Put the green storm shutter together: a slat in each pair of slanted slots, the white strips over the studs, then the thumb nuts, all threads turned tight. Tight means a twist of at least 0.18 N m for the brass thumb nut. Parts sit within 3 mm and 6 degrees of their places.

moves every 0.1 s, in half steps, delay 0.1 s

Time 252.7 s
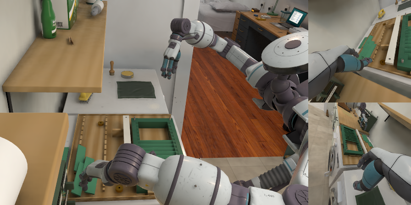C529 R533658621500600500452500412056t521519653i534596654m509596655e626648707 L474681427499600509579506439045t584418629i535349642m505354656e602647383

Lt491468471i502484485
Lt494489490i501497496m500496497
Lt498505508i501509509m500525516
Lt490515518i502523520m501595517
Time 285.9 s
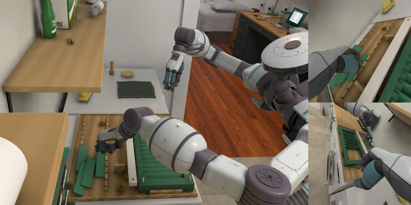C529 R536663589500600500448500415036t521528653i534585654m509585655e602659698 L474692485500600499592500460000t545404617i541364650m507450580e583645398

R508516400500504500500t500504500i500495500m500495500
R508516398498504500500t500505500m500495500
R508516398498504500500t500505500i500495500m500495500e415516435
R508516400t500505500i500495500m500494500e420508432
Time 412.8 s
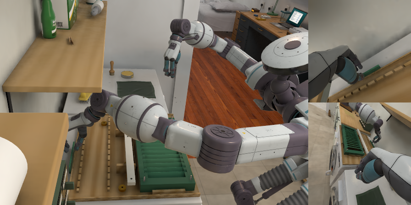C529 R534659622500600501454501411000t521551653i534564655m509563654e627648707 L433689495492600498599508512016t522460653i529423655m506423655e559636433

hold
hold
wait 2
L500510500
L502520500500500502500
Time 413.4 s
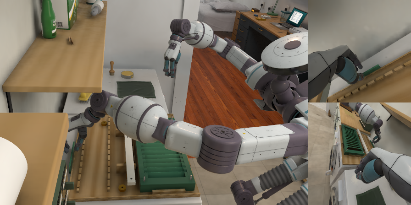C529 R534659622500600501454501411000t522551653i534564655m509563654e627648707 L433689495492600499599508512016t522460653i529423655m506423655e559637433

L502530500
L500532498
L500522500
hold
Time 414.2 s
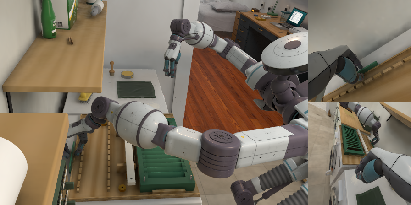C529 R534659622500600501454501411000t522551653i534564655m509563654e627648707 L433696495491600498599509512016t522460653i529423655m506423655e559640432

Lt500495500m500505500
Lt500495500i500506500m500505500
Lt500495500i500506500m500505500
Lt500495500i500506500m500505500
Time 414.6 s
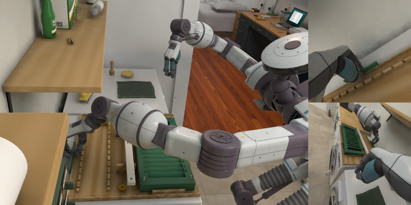C529 R534659622500600501454501411000t521551653i534564655m509563654e627648707 L433696495491600498599509512006t522455653i529429655m506429655e559640432

Lt500500499i500502499m500506499
Lt501490497i500507497m500503498
Lt502480493i500512495m500504497
Lt503472489i500516493m500506496
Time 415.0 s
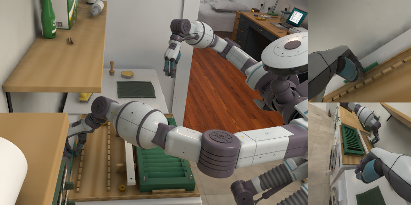C529 R534659622500600501454501411000t522551653i534564655m509563654e627648707 L433696495491600498599509512002t522456654i529433655m506433655e559640432

Lt502474490
Li499517493m501508496
hold
hold
hold
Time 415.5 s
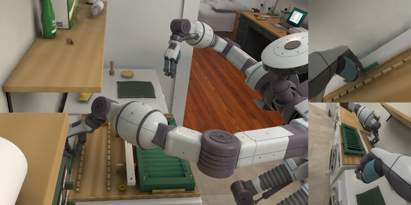C529 R534659622500600501454501411000t522551653i534564655m509563654e627648707 L433696495491600498599509512000t522453653i531433655m506432654e559640432

L500494500
L500490500
L500482500
L500478500
L498472500
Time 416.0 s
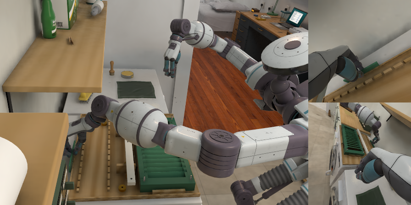C529 R534659622500600501454501411000t522551653i534564655m509563654e627648707 L433694495491600498599509512000t522453653i531433655m507432654e559639432

L498468502e499478506
L498466502
L500464500
L502456500
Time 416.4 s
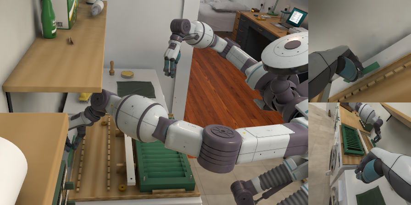C529 R534659622500600501454501411000t522551653i534564655m509563654e627648707 L432687495491600498599509512000t522453653i531433655m507432654e559636433

L505446505500502498500
L524454521497512496500
L544470540495522493500e507478493
L556484551493530491500e507476493
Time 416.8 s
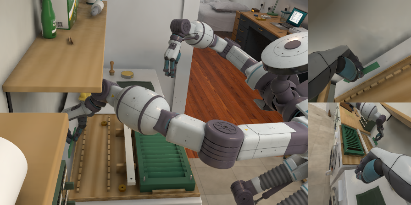C529 R534659622500600501454501411000t522551653i534564655m509563654e627648707 L435677497493600498599507508000t522453653i531433655m507432654e559632433

L564494556491532489500t503475490
L565500558492534487500
L565502558492534487500
L565500560490534487500
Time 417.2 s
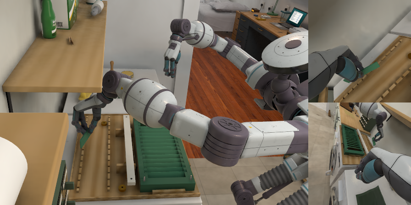C529 R534659622500600501454501411000t522551653i534564655m509563654e627648707 L449675509499600492599500485000t522453653i531433655m507432654e561628431

L567500561490532487500e497488510
L567498561492532487500e497486512
L567498561492534487500e496490516
L565498560492534487500e494490519
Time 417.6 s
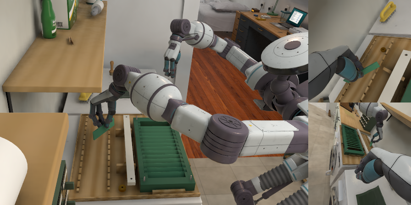C529 R534660622501600501454501411000t522551653i534564655m509563654e627649707 L463675521504599484592490462000t522453653i531433655m507432654e561626433

L565502558492532487500
L567500561492532487500
L567500561492534487500
L567500559492534487500e488494531
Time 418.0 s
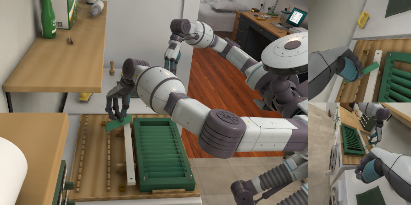C529 R534659622500600501454501411000t522551653i534564655m509563654e627648707 L478675533507597476578479441000t522453653i531433655m507432654e559625437

L567500559492532487500e488492535
L567500561490532487500e487494539
L567502561492532487500e485498542
L565498560492532487500e487496543
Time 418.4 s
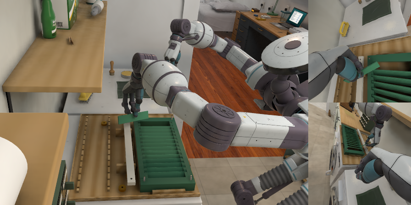C529 R534659622500600501454501411000t522551653i534564655m509563654e627648707 L493675546509594467559468426000t522453653i531433655m507432654e556624444

L567498559492534487500e486494547
L567500559491534489500
L564504554489532489500
L551520541489530489500
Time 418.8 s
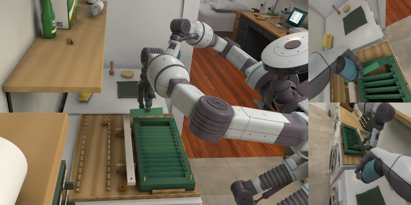C529 R534659622500600501454501411000t521551653i534564655m509563654e627648707 L507675558507591459536459416000t522453653i531433655m507432654e553622454

L535532524491528489500
L519538508493524489500
L508536499497516494500e495516507
L502522496498508496500
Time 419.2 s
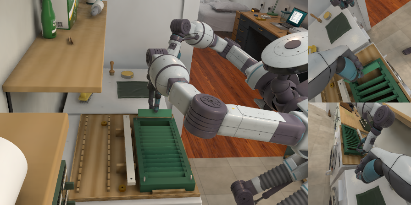C529 R534660622500600501454501411000t522551653i534564655m509563654e627648707 L516680564504587451514451414000t522453653i531433655m507432654e551626461

hold
Lt504475490i498517493
hold
hold
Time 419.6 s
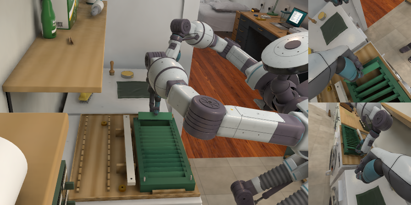C529 R534659622500600501454501411000t522551653i534564655m509563654e627648707 L516683564504587450510450414000t522453653i531433655m507432654e551627462

L499500494507498505500
L499500490515498508500
L501500488515498508500
L501502490513498506500
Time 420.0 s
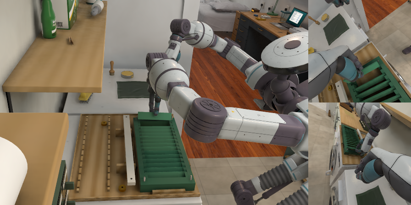C529 R534660622500600501454501411000t522551653i534564655m509563654e627648707 L516683563501589455512455411000t522453653i530433655m507432654e551628457

L501504494508500503500
L501508494
L502508496
L504508497
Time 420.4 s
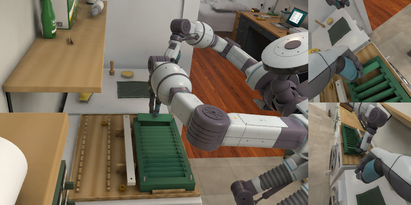C529 R534659622500600501454501411000t522551653i534564655m509563654e627648707 L516684561499592461513461409000t522453653i530433655m507432654e552631452

L503508492502498498500
L499512490503496494500
L497510492501496494500
L496504498
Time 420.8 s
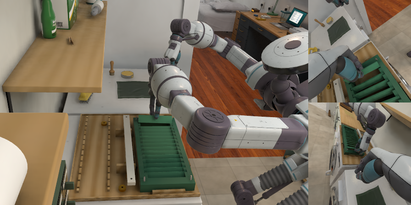C529 R534659622500600501454501411000t522551653i534564655m509563654e627648707 L517686560501592462514462409000t522453653i530433655m507432654e553633450

hold
L500500500500500500500
L500500500
hold
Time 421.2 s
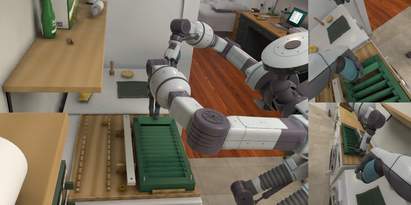C529 R534659622500600501454501411000t521551653i534564655m509563654e627648707 L516687559503592461514461409000t522453653i530433655m507432654e552633450

Lt503481493i499513495m500506497
Lt501493498i500504498m500502499
Lt500501500i500499500m500499500
hold
Lt500501500m500499500
Li500499500
Lt500502500i500497500m500497500
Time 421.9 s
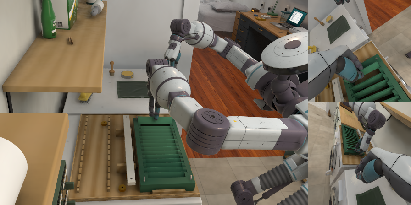C529 R534659622500600501454501411000t522551653i534564655m509563654e627648707 L516687559503592461514461409004t522455654i530431655m506430655e552633450

Lt500506499i500489500m500494499
Lt500510500i500489500m500491500
Lt500511500i500489500m500489500
Lt500510500i500491499m500489500
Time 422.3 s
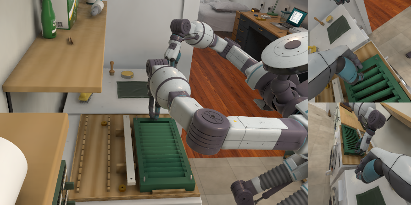C529 R534659622500600501454501411000t522551653i534564655m509563654e627648707 L516687559503592461514461409020t522462653i530421655m506422654e552633450

Lm499493500
Li500495500
hold
L500498502i500497501
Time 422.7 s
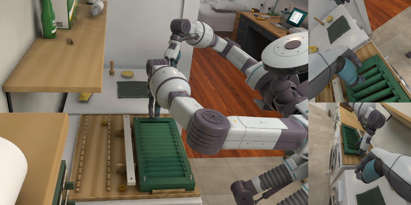C529 R534659622500600501454501411000t522551653i534564655m509563654e627648707 L516687559503592461514461409035t521470653i530415654m506414654e552633450

L498482514
L495466524500498500500e497478522
L493464511502488502500i500501500e503470506
L488476486503478504500
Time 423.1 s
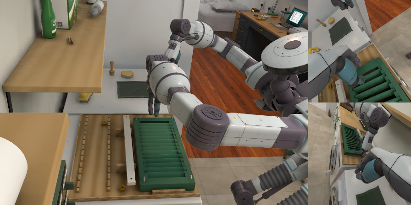C529 R534660622500600501454501411000t522551653i534564655m509563654e627648707 L516682562503592462516462409036t521470653i530413655m505414654e552631453

L482486464505470507500
L478496453507464507500
L476498449507464507500
L476498449505464507500
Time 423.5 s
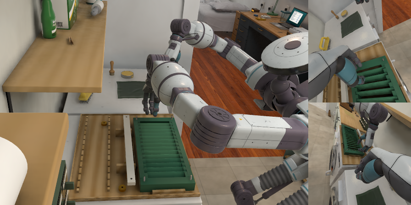C529 R534659622500600501454501411000t522551653i534564655m509563654e627648707 L512679555508594467539467414036t521470653i530414655m505414654e555628446

L476498451505464507500e522488452
L476498451505464507500e524488451
L476498451507464509500e524490455
L476498449507464509500
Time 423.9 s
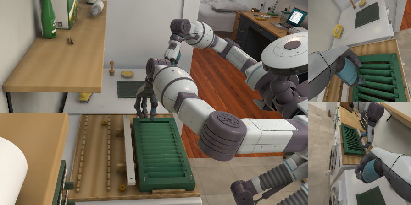C529 R534659622500600501454501411000t522551653i534564655m509563654e627648707 L506679544511596474562473427036t521470653i530414655m505414654e560626435

L478498449505464507500
L478498451505464507500
L476498451505464507500
L476498451505464509500
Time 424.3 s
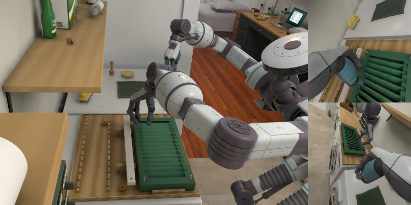C529 R534659622500600501454501411000t522551653i534564655m509563654e627648707 L501679534512598482582480446036t521470653i530414655m505414654e565625426

L478498451505464509500e522492468
L478498449505464507500e521488472
L478498449505464507500
L478498451505464507500
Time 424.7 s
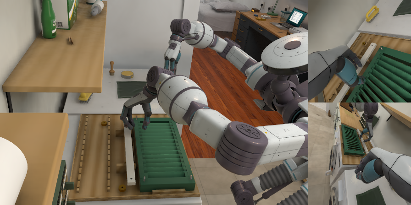C529 R534659622500600501454501411000t522551653i534564655m509563654e627648707 L496678523511599490594486470036t521470653i530414655m505414654e569624419

L478498451505464509500
L478500451505464509500
L480500451505466507500
L481502453505466507500e514496484
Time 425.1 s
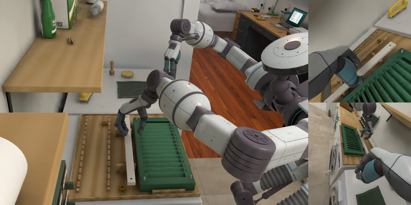C529 R534659622500600501454501411000t522551653i534564655m509563654e627649707 L491678512507600497600493496036t521470653i530414655m505414654e573625414

L486512468503476506500
L490520481502486504500
L495518491
hold
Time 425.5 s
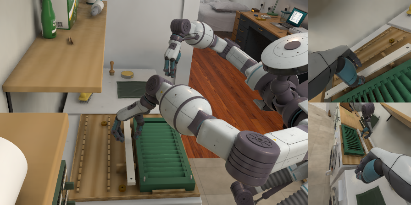C529 R534659622500600501454501411000t522551653i534564655m509563654e626649707 L488681506504600501599496512036t521470653i530414655m505414654e575626411

hold
L502500500
hold
hold
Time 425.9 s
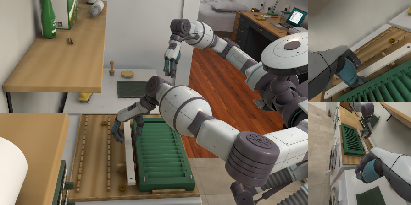C529 R534659622500600501454501411000t521551653i534564655m509563654e626649707 L488681506504600500599496512036t521470653i530414655m505414654e575626410

L500512498
L502524496500498500500
L502532496
L500530498
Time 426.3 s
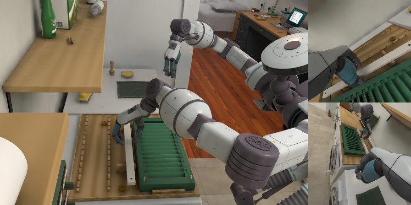C529 R534659622500600501454501411000t521551653i534564655m509563654e626649707 L489684506504600500599496513036t521470653i530414655m505414654e575628410

L500518500
hold
hold
Lt500499500i500502500m500502500
Lt500496500i500506500m500505500
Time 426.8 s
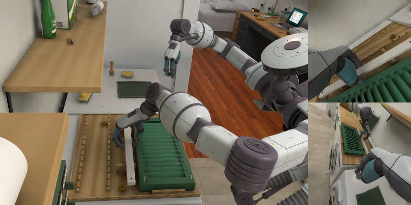C529 R534659622500600501454501411000t522551653i534564655m509563654e626649707 L489688505504600500599496513036t521470653i530414655m505414654e575630410

hold
Lt500496500i500506500m500505500
Lt500497500i500506500m500505500
Lt500500501i500501500m500505500
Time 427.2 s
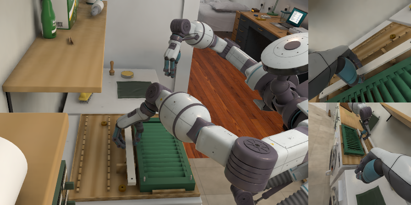C529 R534659622500600501454501411000t522551653i534564655m509563654e626649707 L489688505504600500599496513026t522466653i530420655m505419654e575630410

Lt500499500i500502499m500501500
Lt500492498i500505498m500501499
Lt501486496i500508497m501502498
Lt501485496i499509497m501503498
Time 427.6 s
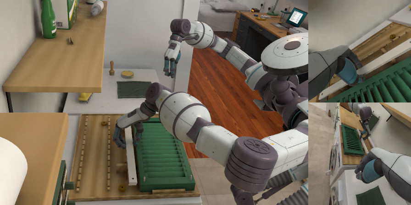C529 R534659622500600501454501411000t522551653i534564655m509563654e626649707 L489688505504600500599496513024t521466653i530422654m505421655e575630410

Li499510498m500505499
Lm500505499
hold
Li500510497
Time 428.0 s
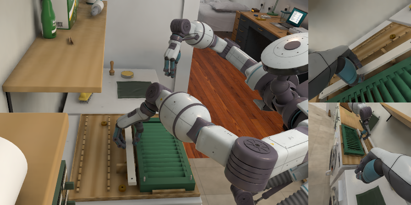C529 R534659622500600501454501411000t522551653i534564655m509563654e626649707 L489688505504600500599496513023t521465653i530422655m506421655e575630410

L500500500
L500492500
L500484500
L500482500e502486502
L500484500e502486502
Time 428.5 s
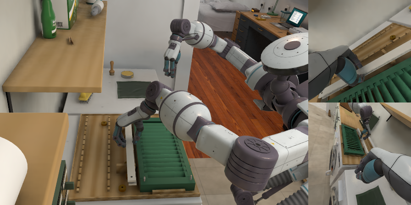C529 R534659622500600501454501411000t522551653i534564655m509563654e626649707 L489686505504600500599496513023t521465653i530422655m506421655e575629410

L500488500
hold
hold
hold
L518484502t503480494i500514495m500507497
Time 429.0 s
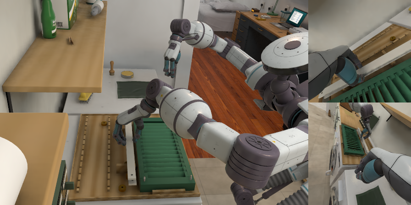C529 R534659622500600501454501411000t522551653i534564655m509563654e627648707 L489684505504600500599496513023t521465653i530422655m506421655e575627410

L541470507t503477493i500516495m500508497
L573476511500500502500t503475493i499517495m500509497e523482479
L597492514e527484473
L607498515500500502500e525486479
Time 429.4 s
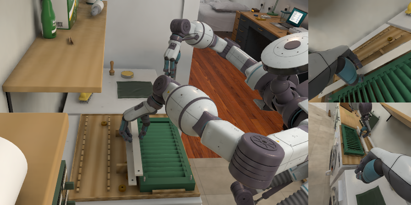C529 R534659622500600501454501411000t521551653i534564655m509563654e627648707 L497680507503600501599497513022t521465653i530422655m505421654e578625407

L607500517e523488479
L607500515e520488482
L607500515500500500500e515490490
L603498515e513488492
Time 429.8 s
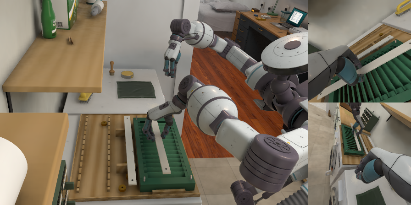C529 R534659622500600501454501411000t522551653i534564655m509563654e627648707 L520680510501600501599499513022t521465653i529422655m505422655e583622403

L593500513e508486497
L567510510500498498500
L537518507
L516514504500500498500
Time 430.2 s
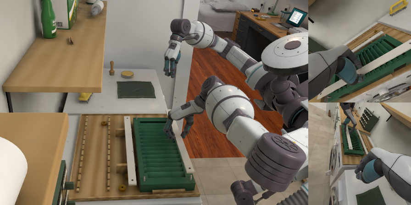C529 R534659622500600501454501411000t522551653i534564655m509563654e627648707 L540680513500600501599500513022t521465653i529422655m505422655e585621401

L504506500
hold
hold
hold
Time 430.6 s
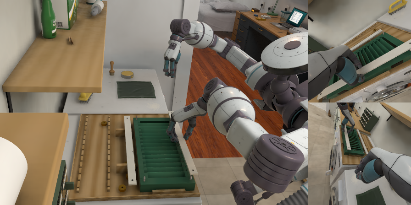C529 R534659622500600501454501411000t522551653i534564655m509563654e627648707 L542682513500600501599500514022t521465653i529422655m505422655e585621401

hold
L500508500502502500500
L502516500502504500500
L502514500
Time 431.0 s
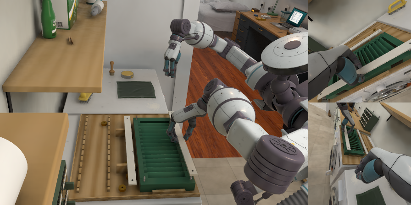C529 R534659622500600501454501411000t521551653i534564655m509563654e627648707 L542683513500600502599499513022t521465653i529422655m505422655e585622401

L500504500
hold
hold
hold
L500500500502500500500
